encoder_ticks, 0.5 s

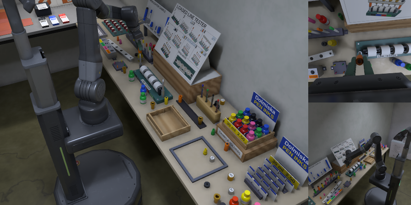R joints -45 20 97 -10 55 51, 436 245 188, 21 0 -98, 0 -100 0, 19. Torso joints 404. Base. Camera -170 -1174 1088, 33 68 -65, 89 -45 -1
1531,2278,3151,1930,2670,2628,19,404,0,0,2048

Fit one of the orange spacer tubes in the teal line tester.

1533,2296,3166,1926,2637,2633,12,404,0,0,2048
